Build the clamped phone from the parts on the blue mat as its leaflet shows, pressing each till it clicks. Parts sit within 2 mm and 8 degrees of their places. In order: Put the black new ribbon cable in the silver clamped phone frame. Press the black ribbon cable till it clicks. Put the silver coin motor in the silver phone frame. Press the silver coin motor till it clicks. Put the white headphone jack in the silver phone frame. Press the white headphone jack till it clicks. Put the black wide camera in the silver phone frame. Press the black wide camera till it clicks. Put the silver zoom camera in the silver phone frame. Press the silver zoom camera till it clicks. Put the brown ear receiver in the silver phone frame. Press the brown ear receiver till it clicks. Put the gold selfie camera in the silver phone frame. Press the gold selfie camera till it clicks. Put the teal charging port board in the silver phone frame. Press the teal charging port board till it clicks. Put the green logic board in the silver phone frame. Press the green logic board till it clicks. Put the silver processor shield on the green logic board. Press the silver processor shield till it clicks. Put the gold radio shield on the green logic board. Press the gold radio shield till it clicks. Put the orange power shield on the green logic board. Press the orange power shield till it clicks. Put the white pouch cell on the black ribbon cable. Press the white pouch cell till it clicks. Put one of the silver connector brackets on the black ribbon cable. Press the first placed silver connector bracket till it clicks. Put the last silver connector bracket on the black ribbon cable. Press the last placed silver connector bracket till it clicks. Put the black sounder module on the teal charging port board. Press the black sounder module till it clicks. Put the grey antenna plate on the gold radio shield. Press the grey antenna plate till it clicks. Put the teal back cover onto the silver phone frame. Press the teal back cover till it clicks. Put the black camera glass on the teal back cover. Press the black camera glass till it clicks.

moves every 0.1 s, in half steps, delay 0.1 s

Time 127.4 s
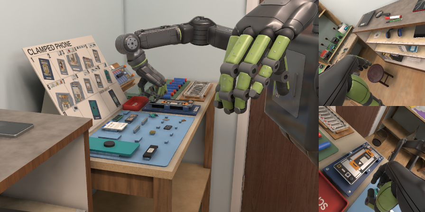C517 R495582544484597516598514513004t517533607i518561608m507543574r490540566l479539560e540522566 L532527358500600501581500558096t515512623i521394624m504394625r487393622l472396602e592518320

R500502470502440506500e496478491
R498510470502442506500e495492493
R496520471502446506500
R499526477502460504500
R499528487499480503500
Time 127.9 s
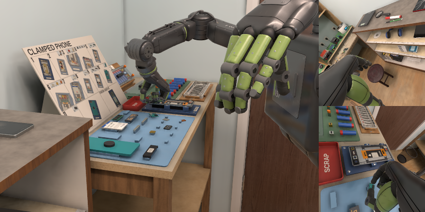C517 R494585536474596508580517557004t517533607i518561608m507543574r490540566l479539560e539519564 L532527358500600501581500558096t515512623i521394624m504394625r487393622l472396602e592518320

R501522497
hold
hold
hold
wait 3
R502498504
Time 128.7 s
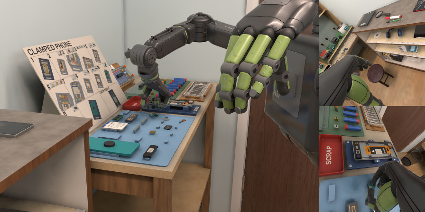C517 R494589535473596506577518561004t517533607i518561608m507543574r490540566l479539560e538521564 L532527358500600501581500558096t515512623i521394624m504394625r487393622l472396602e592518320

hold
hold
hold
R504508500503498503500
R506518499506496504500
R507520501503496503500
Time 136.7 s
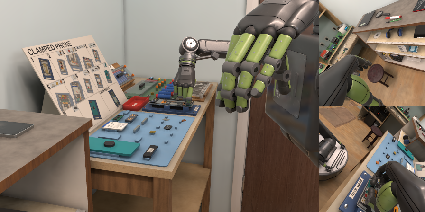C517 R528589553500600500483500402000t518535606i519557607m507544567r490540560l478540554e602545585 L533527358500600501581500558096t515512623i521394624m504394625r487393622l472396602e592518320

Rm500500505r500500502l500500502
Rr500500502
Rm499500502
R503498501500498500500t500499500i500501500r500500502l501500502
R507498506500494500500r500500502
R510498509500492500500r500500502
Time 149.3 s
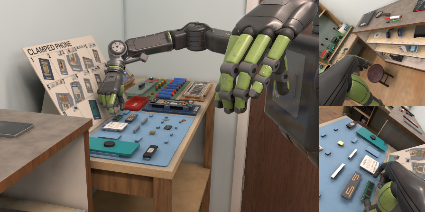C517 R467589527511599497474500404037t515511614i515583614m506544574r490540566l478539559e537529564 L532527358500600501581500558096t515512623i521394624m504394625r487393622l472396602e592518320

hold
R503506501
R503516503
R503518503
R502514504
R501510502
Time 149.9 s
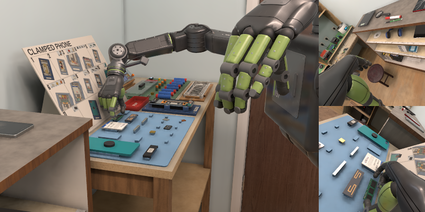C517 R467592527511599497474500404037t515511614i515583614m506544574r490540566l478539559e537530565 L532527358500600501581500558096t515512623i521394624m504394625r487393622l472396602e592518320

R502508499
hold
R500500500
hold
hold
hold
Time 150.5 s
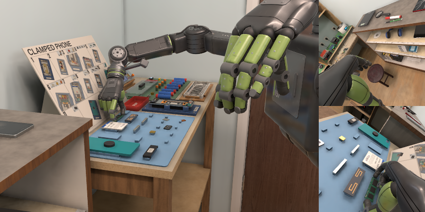C517 R467594527511599497474500404037t515511614i515583614m506544574r490540566l478539559e537531564 L532527358500600501581500558096t515512623i521394624m504394625r487393622l472396602e592518320

Rt501505493i501495493
hold
Rt500501498i500495495
R502496499t499500502i499499501
Rt500501502i500498502m500500498r500501498l501500498
Rt500503499i500498500m500500497r500500497
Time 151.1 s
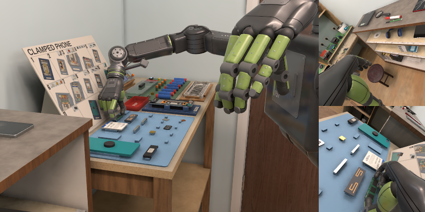C517 R467594527511599497474500404032t515514610i516578608m506544574r490540566l478539559e537531564 L532527358500600501581500558096t515512623i521394624m504394625r487393622l472396602e592518320

Rm500500497r500500497l501500497
Rm500500497r500500497
Rm500500497l500501498
Rr500501498
hold
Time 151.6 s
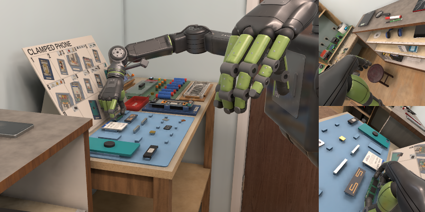C517 R467594527511599497474500404032t515514609i516579609m506544570r490540562l479539556e537531565 L532527358500600501581500558096t515512623i521394624m504394625r487393622l472396602e592518320

hold
hold
hold
hold
R502496499
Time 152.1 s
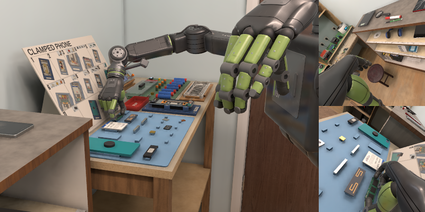C517 R467594527511599497474500404032t515514609i516579609m506544569r490541561l479540555e537531565 L532527358500600501581500558096t515512623i521394624m504394625r487393622l472396602e592518320

hold
hold
R501496502
R501494502
R502484499
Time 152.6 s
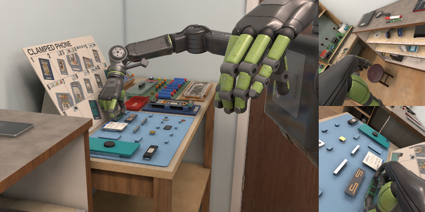C517 R467593527511599497474500404032t515514609i516579609m506544569r490541561l479540555e537531565 L532527358500600501581500558096t515512623i521394624m504394625r487393622l472396602e592518320

R502468499
R511452511
R530440530e533472525
R555448553e557478543
R577472574e577494554
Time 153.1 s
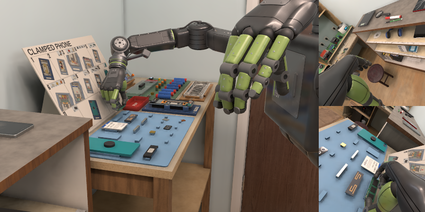C517 R470584530511599497474500404032t515514609i516579609m506544569r490541561l479540555e540527568 L532527358500600501581500558096t515512623i521394624m504394625r487393622l472396602e592518320

R590492588e589508556
R591498590e590514548
R586500583500498500500
R578502575
R563510562
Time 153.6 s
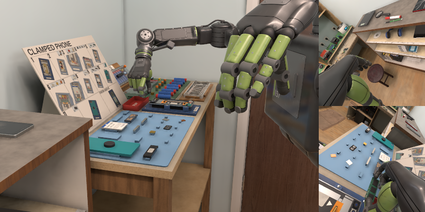C517 R493581552510599497474500403032t515514609i516579609m506544569r490541561l479540555e564529581 L532527358500600501581500558096t515512623i521394624m504394625r487393622l472396602e592518320

R548524547
R530530529
R512530512
R501522502
hold
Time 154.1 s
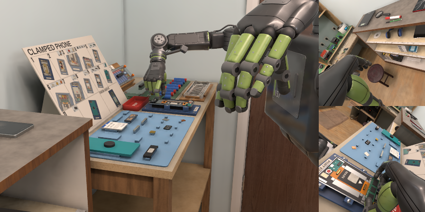C517 R504587563510599497474500403032t515514609i516579609m506544569r490541561l479540555e575533585 L533527358500600501581500558096t515512623i521394624m504394625r487393622l472396602e592518320

R499500498
hold
hold
hold
hold
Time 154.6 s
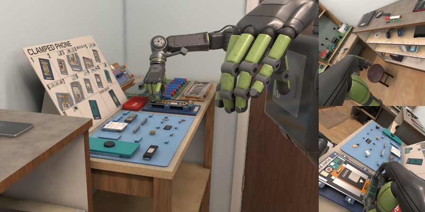C517 R504588563511599497474500403032t515514609i516579609m506544569r490541561l479540555e574533585 L532527358500600501581500558096t515512623i521394624m504394625r487393622l472396602e592518320

R497498497
hold
hold
hold
R503502501
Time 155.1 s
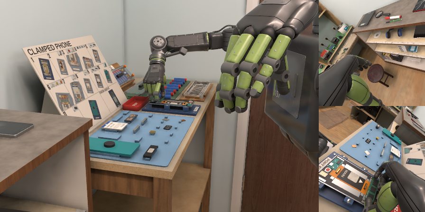C517 R504588563511599497474500403032t515514609i516579609m506544569r490541561l479540555e574533584 L532527358500600501581500558096t515512623i521394624m504394625r487393622l472396602e592518320

R505504502
R505504502
R503504501
R500502500
hold
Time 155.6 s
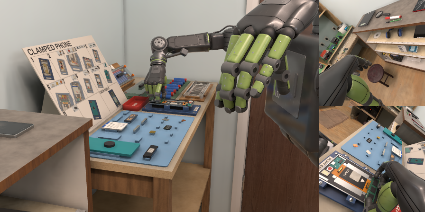C517 R505589564511599497474500403032t515514609i516579609m506544569r490541561l479540555e575533585 L532527358500600501581500558096t515512623i521394624m504394625r487393622l472396602e592518320

hold
Rt500502500
Rt500500501i500500501m500500502r500500502l500500502
Rt500498502i500502503m500500505
Rt500497503i500503504m500500505l500500503
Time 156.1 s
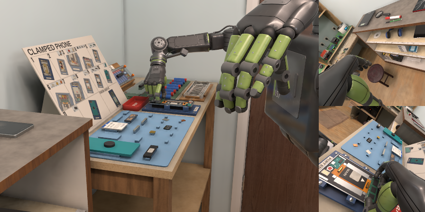C517 R504589564511599497474500403032t515514609i516579609m506544569r490541561l479540556e575533585 L532527358500600501581500558096t515512623i521394624m504394625r487393622l472396602e592518320

Rr500500502
Ri499502501
R501500502t499496502i499502501r500500502l500499501
R501498502
R498496501501500502500t500496501i500502500r500499502
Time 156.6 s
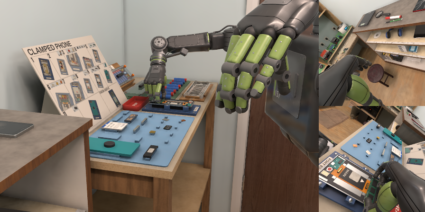C517 R504589563510599497474500403034t515514612i515581613m506544574r490541565l479540559e575533585 L533527358500600501581500558096t515512623i521394624m504394625r487393622l472396602e592518320

R496494500501500506500
R494492501503500512500i500500499
R494492501504500515500t500501500i500499500
R495494498504500514500t500502499
hold
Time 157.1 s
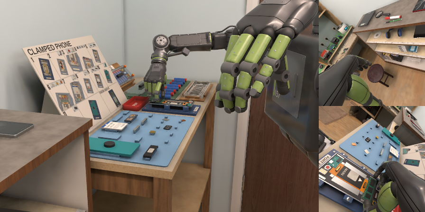C517 R503588564503600499474500403038t515510613i515582613m506544574r490540566l478539559e577534585 L532527358500600501581500558096t515512623i521394624m504394625r487393622l472396602e592518320

R497498499
hold
hold
hold
R502504499t501505495i501494495
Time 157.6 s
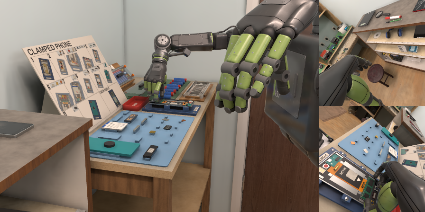C517 R502587564500600500474500403036t515512612i515582613m506544574r490540566l478539559e578534585 L532527358500600501581500558096t515512623i521394624m504394625r487393622l472396602e592518320

R502506499t500504499i500499500
R500504500t500503500i501497500m500500499r500501498
Rt501504497i501497497m500500501r500501500
R499504498t501502497i501497496
R499508498i500498497m500500501r500500501
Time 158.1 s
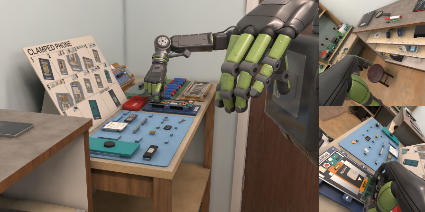C517 R503589564500600500474500403027t516518608i516576609m506544574r490541566l478539559e578534585 L532527358500600501581500558096t515512623i521394624m504394625r487393622l472396602e592518320

R500512500t500504499i500496499
R500514500t500502499m500500499r500500499
R502516499t500503500i501495499m500500497r500500497l501500498
R503520501t500502500
R501518502499500498500m500500497r500500497l501500497
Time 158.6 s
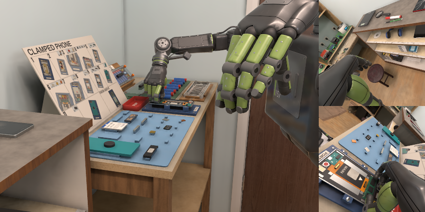C517 R502590564499600500474500403024t516520606i516574607m506544573r490541564l479539558e578534585 L533527358500600501581500558096t515512623i521394624m504394625r487393622l472396602e592518320

Rm500500497r500500497
R501510502
R501502502m500500498r499501498l500501499
R501492502
R501484502t500503500i500496499
R503486501t500504499i500496499
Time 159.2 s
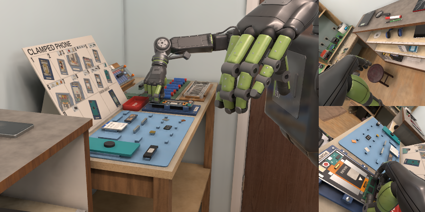C517 R502590564500600500474500403022t516521606i517572607m506544569r490541561l479540555e578534585 L532527358500600501581500558096t515512623i521394624m504394625r487393622l472396602e592518320

Rt500504499i500496499m500500499l500500499
Rt500499501i499502501m500500506r500500502l500500502
Ri499503501m500500506
hold
R499494498500498500500t501502500i500499500r500499504l501499503
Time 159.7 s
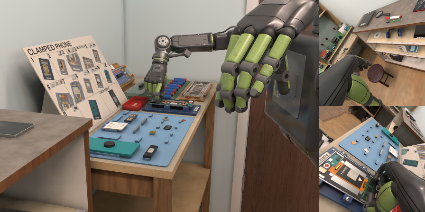C517 R503588564500600500474500403019t516523606i517570607m506543573r490541562l478540556e578534585 L532527358500600501581500558096t515512623i521394624m504394625r487393622l472396602e592518320

R501478493500494500500t501509497i501491497m500500499r500499502l501499501
R503466481500484500500t500504499i500497500m499500500r500499503l500499502
R504470459500464500500t501511496i502490496m500500498r500500499l500500499
R505480441500446500500t500498501i500500501m500500501r500500501l500500501
R508492438502438499500t501506499i502492498m500500499r500501499l501500499
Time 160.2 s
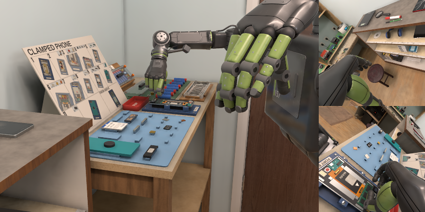C517 R503583560500600499488499401010t517529605i518565606m506544573r490540565l478539559e576533585 L533527358500600500581500558096t515512623i521394624m504394625r487393622l472396602e592518320

R508498442500436500500t500495503i499505503m500500501r500500501l500500501
R508498447500434500500m500500501
R507498449500434500500l500500501e440484478
R506500447499434498500e441484475
R507500445499436498500t500499500e443486472
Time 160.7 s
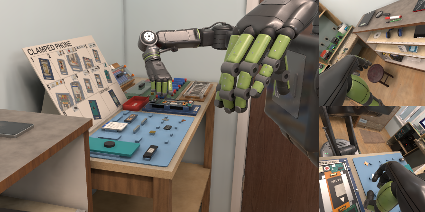C517 R505582544499600500547500412012t517528607i518567608m506543574r490540566l478539559e561530580 L532527358500600500581500558096t515512623i521394624m504394625r487393622l472396602e592518320

R508506442500436500500e444488470
R509512444500440500500
R508528453500454500500
R504538468500470500500
R503536486
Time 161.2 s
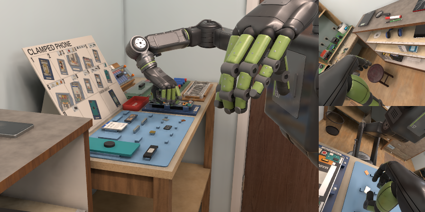C517 R507585529500600500587500450013t517527607i517567608m506543574r490540566l478539559e547528573 L532527358500600501581500558096t515512623i521394624m504394625r487393622l472396602e592518320

R501524497
R501512502500500500500
hold
hold
R501506497500514500500
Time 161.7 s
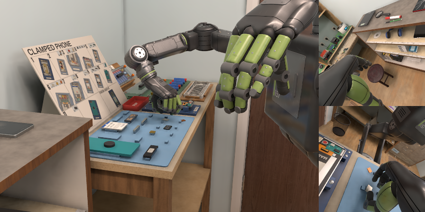C517 R507591527500600500590500456013t517527607i517567608m506543574r490540566l478539559e545530571 L532527358500600501581500558096t515512623i521394624m504394625r487393622l472396602e592518320

R500514496500526500500
R500518496500524500500
R501516497498516501500
R501512497498508501500
R500506500
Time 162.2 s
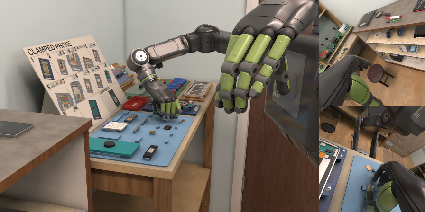C517 R507595526500600500581500442013t517527607i517567608m506543574r490540566l478539559e547532573 L532527358500600501581500558096t515512623i521394624m504394625r487393622l472396602e592518320

R500502500
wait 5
R501500502
hold
hold
hold
Rt500505500i500495500
hold
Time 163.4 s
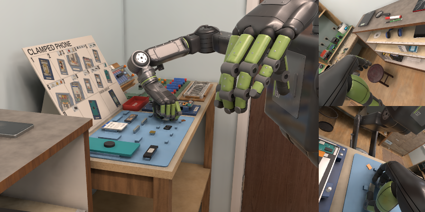C517 R507596526500600500581500441013t517527607i517567608m506543574r490540566l478539559e547532573 L532527358500600501581500558096t515512623i521394624m504394625r487393622l472396602e592518320

Ri500495500
Rt500502500i501495500
Ri501495500
Rt500499499i500498499
Rt500501498i500497498m500500497r500500497l501500498
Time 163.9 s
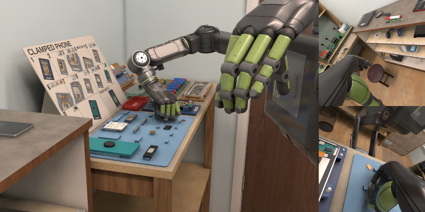C517 R507596526500600500581500441007t518531607i518562609m506543574r490540566l478539559e547532573 L532527358500600501581500558096t515512623i521394624m504394625r487393622l472396602e592518320

Rt500502498
Rt501505498i501496498m500500497r500500497l501500497
Ri501495498m500500497r500500497l501500497
Rt500504498m500500497
Rm500500497r500500497l500500498
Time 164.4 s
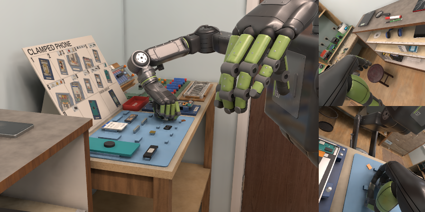C517 R507596526500600500581500441007t518531606i518562608m506543570r490540562l479539556e547532573 L532527358500600501581500558096t515512623i521394624m504394625r487393622l472396602e592518320

hold
Rm500500497r500501498l500501498
R502490499e503490501
R502472499e505484502
R499452507500508500500m500501498r500501499l500501499e511484506
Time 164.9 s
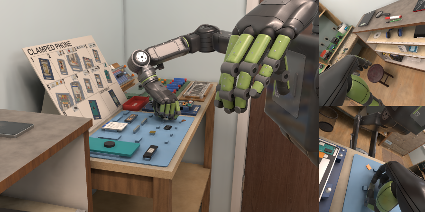C517 R507595526500600500581500441007t518531607i518562608m506544566r490541559l479540553e547531573 L532527358500600501581500558096t515512623i521394624m504394625r487393622l472396602e592518320

R498438520502520499500e526486515
R494442537500536500500e540488522
R493464551500552500500r499501499e551500528
R491484556500562500500e556508528
R491494556500564500500e557508526
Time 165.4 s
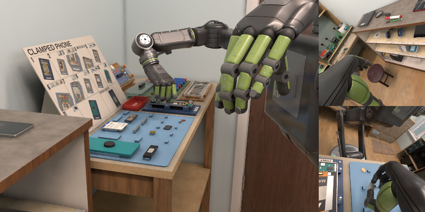C517 R506583535500600500558500419007t518531607i518562608m506545564r490542558l478541552e555529577 L532527358500600501581500558096t515512623i521394624m504394625r487393622l472396602e592518320

R490498554500564500500
R490498552500564500500
R490498552500564500500
R491500556501564502500
R490508554501558502500
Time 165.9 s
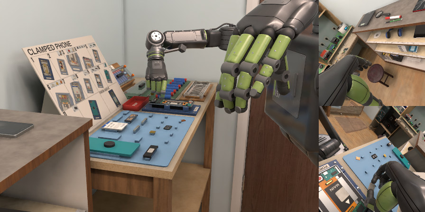C517 R503582550500600500501500400007t518531607i518562608m506545564r490542558l478541552e570532584 L532527358500600501581500558096t515512623i521394624m504394625r487393622l472396602e592518320

R491518550500550500500
R492524536502534499500
R497526519502514499500
R500520504
hold
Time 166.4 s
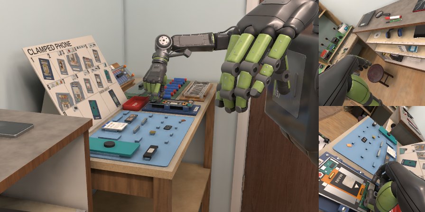C517 R502588560500600500469500405007t518531607i518562608m506545564r490542558l478541552e579534585 L533527358500600501581500558096t515512623i521394624m504394625r487393622l472396602e592518320

R499500498
hold
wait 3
R498498496
hold
hold
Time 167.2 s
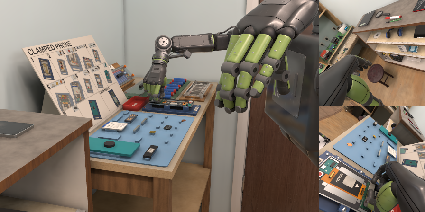C517 R502588560500600500470500405007t518531607i518562608m506545564r490542558l478541552e579535585 L532527358500600501581500558096t515512623i521394624m504394625r487393622l472396602e592518320

hold
R498502501
R497506503500498500500
R498508501
R500506500500498500500
hold
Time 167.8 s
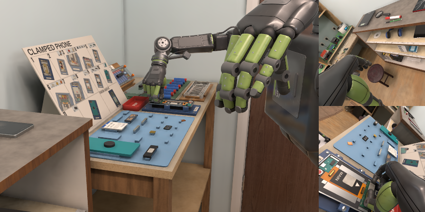C517 R501590560500600500470500404007t518531607i518562608m506545564r490542558l478541552e578535585 L532527358500600501581500558096t515512623i521394624m504394625r487393622l472396602e592518320

R500500500
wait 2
Rt500501500i501497499
Rt500499500i500499500
Rt500498500i500502500
Rt500498500
